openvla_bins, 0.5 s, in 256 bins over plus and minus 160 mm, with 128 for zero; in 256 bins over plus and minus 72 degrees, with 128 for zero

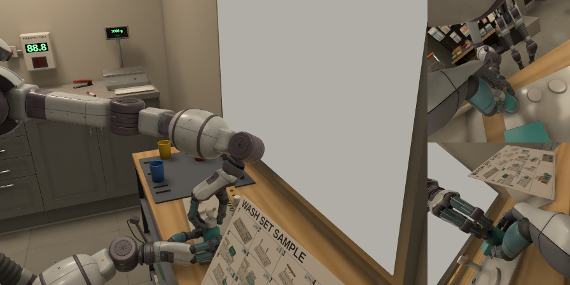R -15 287 1197, 75 -19 64, 66 25 -71, 45, tips 22 27 153, 33 92 155, 9 92 155. L -9 233 1183, 7 93 36, 95 -17 25, 31, tips 23 -32 153, 34 -82 154, 9 -85 154. Base. Camera 762, -5 -93 -36

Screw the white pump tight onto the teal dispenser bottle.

128 128 128 128 128 128 64 128 128 128 128 128 128 128 128 128 128 128 128 128 128 128 120 127 140 128 128 118 128 128 120 128 128 128 128
